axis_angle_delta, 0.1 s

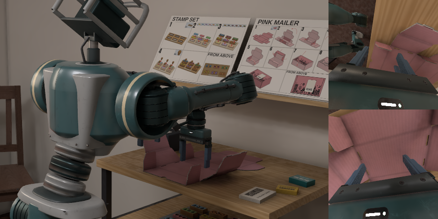R 459 -20 46, -1 0 -100, 1 100 0, 105. L 370 123 107, 0 -1 -100, 100 7 0, 80. Base. Camera -906 -1229 567, 69 70 -18, 71 -70 2

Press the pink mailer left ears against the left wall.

right position: 0.0 0.0 -3.2
left position: -0.5 -0.4 -4.3; rotation: 0.04 -0.15 -0.99 4.6
base: 0.0 0.0 0.0
